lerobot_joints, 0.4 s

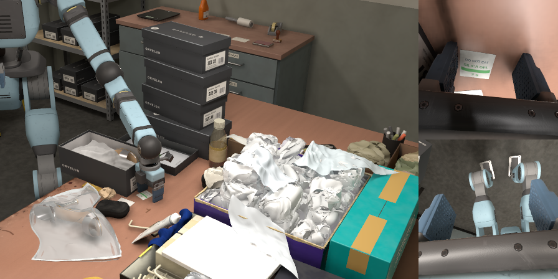R joints 75 11 -78 98 -104 101 -95, 508 44 349, 0 0 -100, 0 -100 0, 94. L joints 46 23 -14 30 27 -76 107, 713 541 12, 0 0 -100, 86 51 0, 70. Torso joints 387. Camera 2137 363 963, -86 23 -46, 23 97 4
{"right_j1.pos": 75.0, "right_j2.pos": 10.9, "right_j3.pos": -77.8, "right_j4.pos": 98.4, "right_j5.pos": -103.5, "right_j6.pos": 101.1, "right_j7.pos": -95.4, "right_grip.pos": 100, "left_j1.pos": 45.9, "left_j2.pos": 23.0, "left_j3.pos": -14.4, "left_j4.pos": 30.0, "left_j5.pos": 27.1, "left_j6.pos": -76.3, "left_j7.pos": 107.2, "left_grip.pos": 74, "t1.pos": 387.1}

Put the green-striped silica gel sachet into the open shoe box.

{"right_j1.pos": 75.0, "right_j2.pos": 10.7, "right_j3.pos": -77.8, "right_j4.pos": 98.0, "right_j5.pos": -103.5, "right_j6.pos": 101.1, "right_j7.pos": -95.5, "right_grip.pos": 100, "left_j1.pos": 46.8, "left_j2.pos": 22.6, "left_j3.pos": -14.5, "left_j4.pos": 27.9, "left_j5.pos": 27.1, "left_j6.pos": -75.5, "left_j7.pos": 106.1, "left_grip.pos": 50, "t1.pos": 386.6}
